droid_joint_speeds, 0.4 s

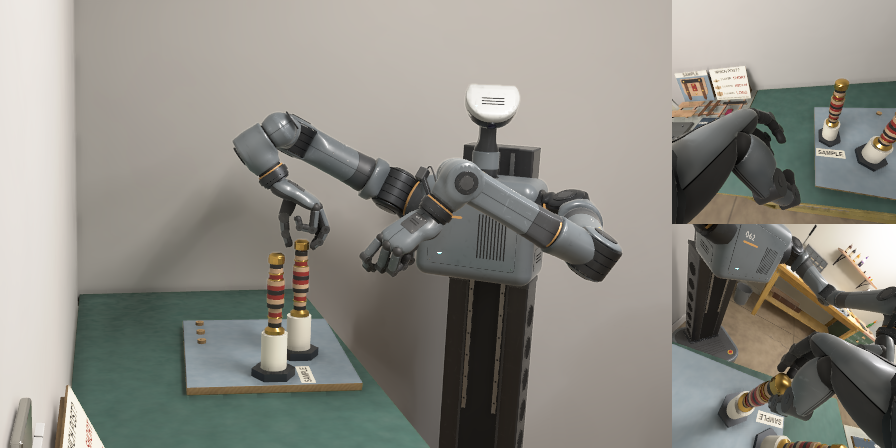R joints 115 81 -101 88 153 -91 -84, 518 -259 267, 1 0 -100, -38 93 0, 36, tips 17 20 124, 26 72 125, 6 73 125, -13 40 66. L joints 74 37 -39 87 79 -80 41, 634 -23 258, -28 -33 -90, -89 44 11, 25, tips 18 -18 108, 26 -74 109, 6 -44 75, -13 -40 66. Torso joints 616. Camera 2174 550 648, -90 -40 -18, -41 91 4

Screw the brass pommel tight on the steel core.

[-0.01, -0.60, -0.04, -0.41, -0.16, -0.92, -1.55, 0.62, 0.000, 0.000, 0.000, 0.000, 0.000, 0.000, 0.000, 0.000, 0.000, 0.000, 0.000, 0.000, 0.00, 0.00, 0.00, 0.00, 0.00, 0.00, 0.00, 0.74, 0.000, 0.000, 0.000, 0.000, 0.000, 0.000, 0.000, 0.000, 0.000, 0.000, 0.000, 0.000, 0.000]
